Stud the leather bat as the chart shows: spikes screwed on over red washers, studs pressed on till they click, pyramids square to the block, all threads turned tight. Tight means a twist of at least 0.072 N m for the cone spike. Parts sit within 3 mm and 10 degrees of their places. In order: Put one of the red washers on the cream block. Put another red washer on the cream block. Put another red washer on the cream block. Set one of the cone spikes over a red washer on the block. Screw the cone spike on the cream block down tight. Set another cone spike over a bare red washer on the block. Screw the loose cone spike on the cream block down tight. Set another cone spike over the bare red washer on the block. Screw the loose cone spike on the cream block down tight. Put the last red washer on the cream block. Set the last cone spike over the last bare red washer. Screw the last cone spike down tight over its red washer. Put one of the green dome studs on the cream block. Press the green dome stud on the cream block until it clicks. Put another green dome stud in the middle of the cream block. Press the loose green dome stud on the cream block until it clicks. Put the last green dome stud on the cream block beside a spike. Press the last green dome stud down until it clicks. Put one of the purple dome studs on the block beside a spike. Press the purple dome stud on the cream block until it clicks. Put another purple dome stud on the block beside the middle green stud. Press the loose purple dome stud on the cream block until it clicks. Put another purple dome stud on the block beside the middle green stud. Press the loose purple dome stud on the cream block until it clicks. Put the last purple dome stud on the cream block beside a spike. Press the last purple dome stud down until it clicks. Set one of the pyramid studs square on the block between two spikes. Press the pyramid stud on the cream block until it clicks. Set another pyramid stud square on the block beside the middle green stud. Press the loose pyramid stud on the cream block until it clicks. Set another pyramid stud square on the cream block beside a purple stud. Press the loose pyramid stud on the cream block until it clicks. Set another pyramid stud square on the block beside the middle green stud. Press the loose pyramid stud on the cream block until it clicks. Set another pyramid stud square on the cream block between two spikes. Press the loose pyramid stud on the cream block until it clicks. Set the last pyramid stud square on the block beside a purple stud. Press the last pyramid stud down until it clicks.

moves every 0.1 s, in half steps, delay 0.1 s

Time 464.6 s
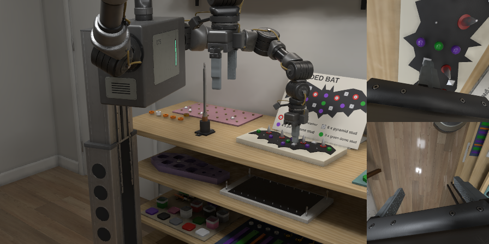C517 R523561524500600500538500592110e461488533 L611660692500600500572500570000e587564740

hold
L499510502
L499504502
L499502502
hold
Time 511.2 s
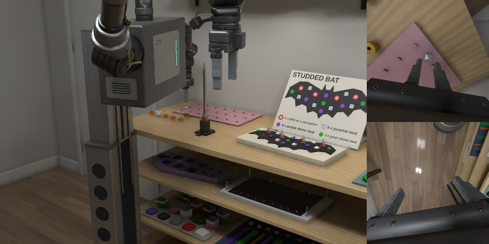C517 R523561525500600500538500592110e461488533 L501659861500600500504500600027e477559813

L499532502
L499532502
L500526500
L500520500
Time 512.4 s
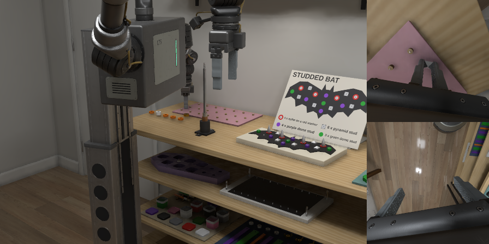C517 R524561525500600500538500592110e461488533 L501668861500600500505500600017e480565813

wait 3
L500486500
L500468500
L499442497
L503426493
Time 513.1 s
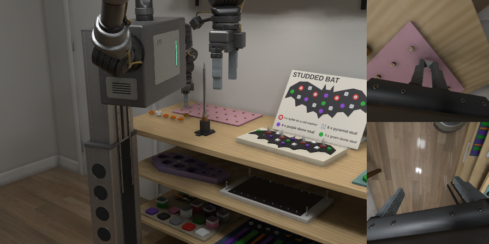C517 R524561525500600500538500592110e461488533 L501661861500600500504500600017e478560813

L520424471500504500500
L539434444498510499500
L556460423498514499500
L564486413498514499500
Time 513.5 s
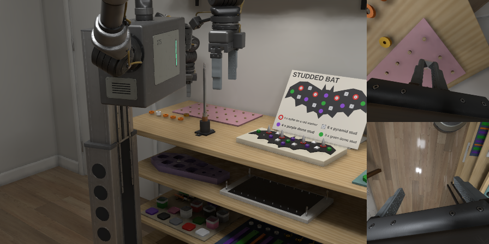C517 R523561524500600500538500592110e461488533 L510648849500600500512500599017e472549812

L568500409500514500500
L568502409498516499500e506506502
L566502408498516499500e516512504
L566500408498514499500e528508507
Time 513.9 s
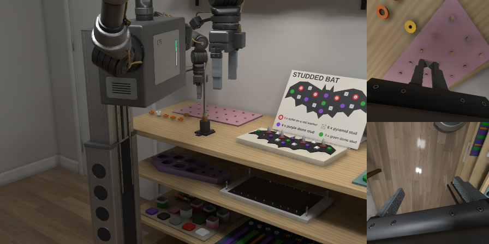C517 R523561525500600500538500592110e461488533 L524648830500600500522500597017e473550812

L566500408500514500500e538508508
L566500408499516502500e552510510
L566500410497516501500e557514509
L566500410498516499500
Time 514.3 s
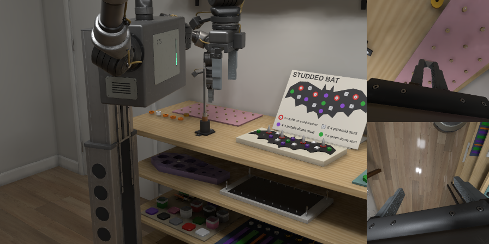C517 R523561524500600500538500592110e461488533 L536648813499600500532500595017e482552814

L566500410500514500500
L566500410500514500500
L566500408498516499500
L564500407498516499500e593514493
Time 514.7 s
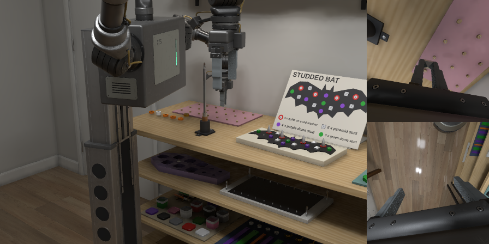C517 R524561525500600500538500592110e461488533 L552648791500600500544500590017e500553814

L562500408500514500500e599516488
L560500408500514500500
L559500405500516500500
L560500403498516499500
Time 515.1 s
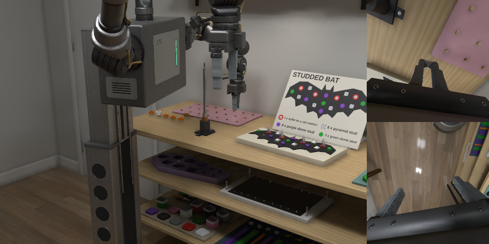C517 R524561525500600500538500592110e461488533 L563648774500600500552500586017e522555810

L558498402498516499500
L553498403500514500500
L548500399500516500500
L545500397500516500500
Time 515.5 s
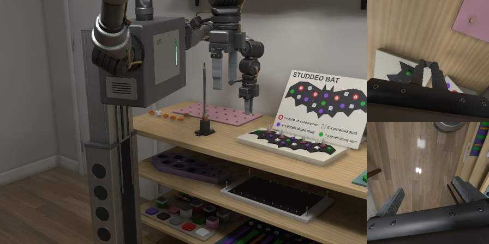C517 R524561525500600500538500592110e461488533 L576648750500600500563500578017e545557800

L543500396500514500500
L540502398500514500500e590504424
L533514410498512499500e577502425
L526524429498510499500e557510437
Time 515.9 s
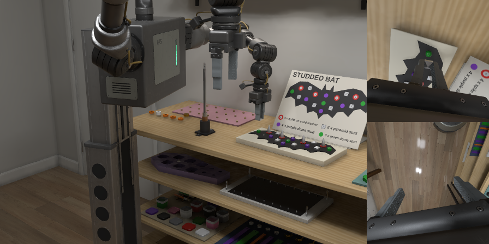C517 R524561524500600500538500592110e461488533 L583650731500600500569500572017e564558784

L514530458500506500500
L505530483
L501520498
hold
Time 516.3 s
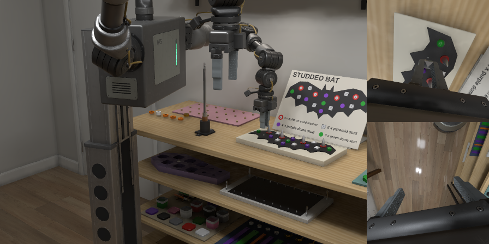C517 R524561525500600500538500592110e461488533 L585655726500600500571500571017e569562778

hold
hold
L500508500500502500500
L500518500
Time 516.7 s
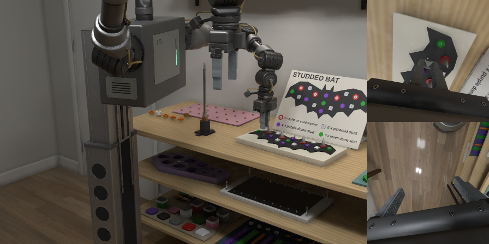C517 R523561524500600500538500592110e461488533 L585656726500600500571500570017e569562778

L499528502
L499530502
L498524499
L500516500
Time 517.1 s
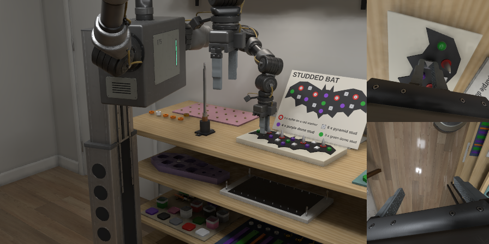C517 R524561525500600500538500592110e461488533 L585662726500600500572500570017e569565777

L500510500
L500508500
hold
L500504500
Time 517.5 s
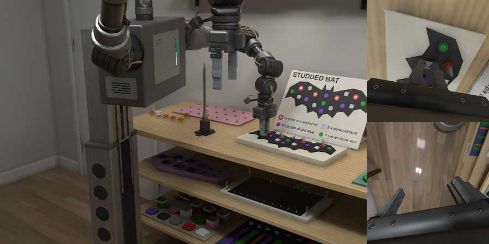C517 R523561524500600500538500592110e461488533 L585663726500600500571500570017e569565777

hold
hold
L500504500500500500510
L500504500500500500507
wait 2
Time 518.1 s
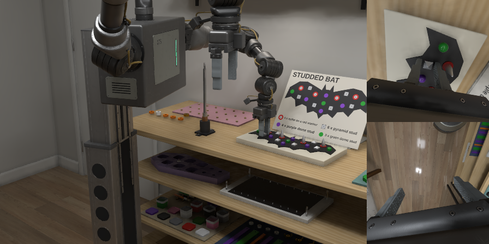C517 R524561525500600500538500592110e461488533 L585663726500600500572500570024e569566777

L500492500
L498482499
L499478502
L503482503
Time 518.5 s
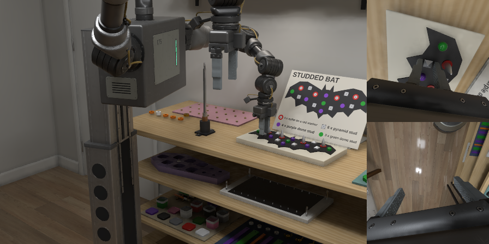C517 R523561524500600500538500592110e461488533 L585660726500600500572500570024e569564778

L505490504
hold
L502498501
L500498500500500500476
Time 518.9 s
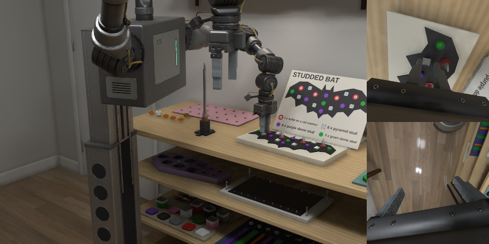C517 R524561525500600500538500592110e461488533 L586659727500600500571500570024e569564778

hold
hold
hold
hold
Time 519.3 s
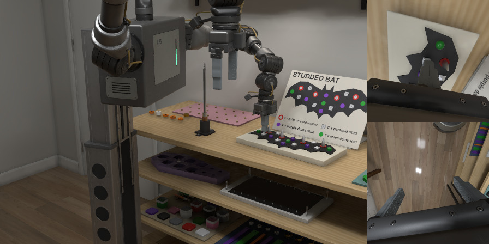C517 R524561525500600500538500592110e461488533 L586659727500600500571500570000e569564778

hold
hold
L500506500
L500510500
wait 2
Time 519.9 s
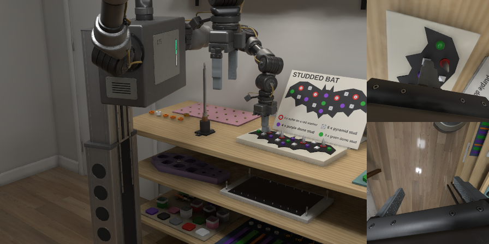C517 R523561524500600500538500592110e461488533 L586660727500600500571500570000e569564778

hold
L500506500
L500512500
L500514500
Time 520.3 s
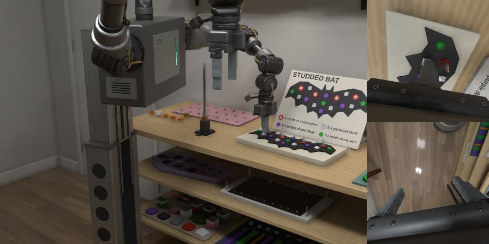C517 R523561524500600500538500592110e461488533 L586660727500600500571500570000e569564778

L499518502
hold
hold
L500510500
L500504500
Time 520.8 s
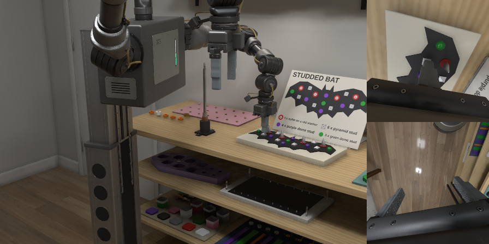C517 R523561524500600500538500592110e461488533 L586660727500600500571500570000e569564778

L500502500
hold
hold
L500492500
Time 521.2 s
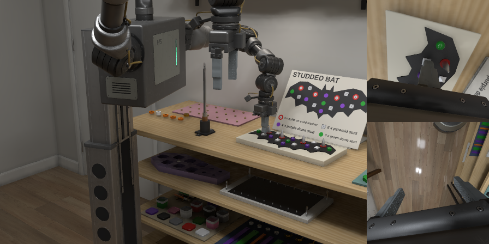C517 R523561525500600500538500592110e461488533 L586660727500600500571500570000e569564778

L500476500500500500510
L500456500500502500507
L501438498500506500526e500462506
L501420496500514500500e500444504
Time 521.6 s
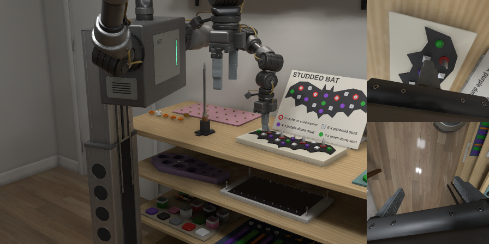C517 R524561525500600500538500592110e461488534 L586652726500600500573500568004e568560779

Re499498497 L501408496500524500540e499430502
L503412493500530500540e500424500
L503420493501532503540e501430492
L504420491501534503540e499432491
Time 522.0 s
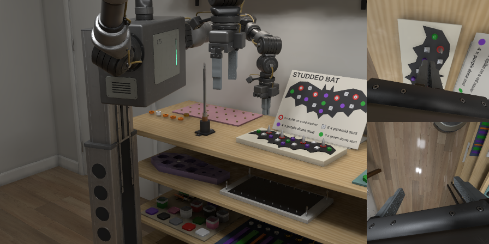C517 R523561524500600500538500592110e461488533 L586636725501600499583500555005e568545779

L503422493502534501540e495434491
L503426493500532500540e492442493
L502434494500528500540e490444494
L500452496500522500540
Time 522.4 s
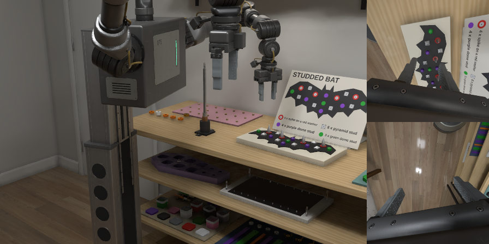C517 R524561524500600500538500592110e461488533 L587618724500600500595500531070e566532778

L501468496500514500540
L501486498
L503496499502502501500
hold
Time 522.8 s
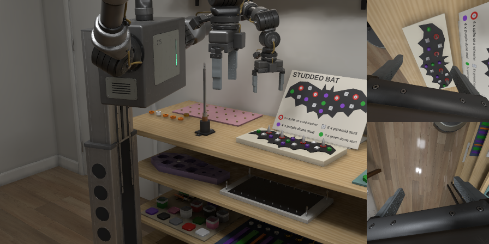C517 R524561525500600500538500592110e461488533 L587614723500600500597500525110e566529777

hold
hold
hold
hold
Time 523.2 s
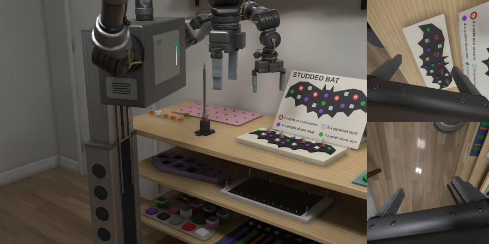C517 R524561524500600500538500592110e461488533 L587614723500600500597500525110e566529777

hold
hold
hold
hold
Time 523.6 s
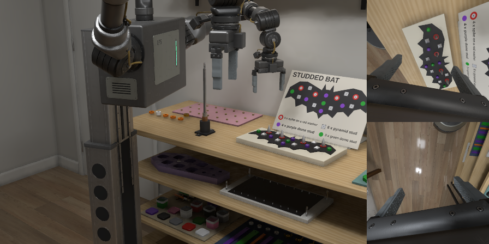C517 R524561525500600500538500592110e461488533 L587614723500600500597500525110e566529777

hold
hold
hold
hold
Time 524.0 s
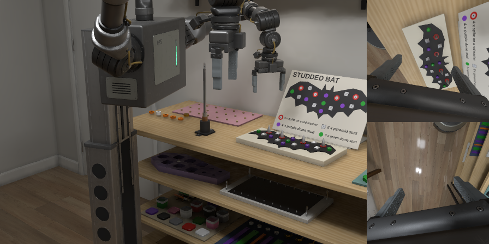C517 R524561524500600500538500592110e461488533 L587614723500600500597500525110e566529777

done
